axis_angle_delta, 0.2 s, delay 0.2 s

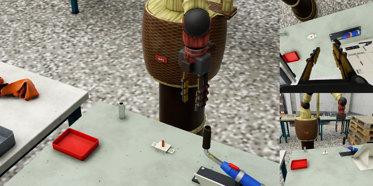R 590 366 311, 0 -1 -100, 16 99 -1, 50. Base. Camera 1686 933 1209, -67 -47 -58, -56 83 -3

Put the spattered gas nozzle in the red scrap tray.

position: 0.8 6.5 -1.4; rotation: 0.25 -0.21 -0.94 0.9
base: 0.0 0.0 0.0
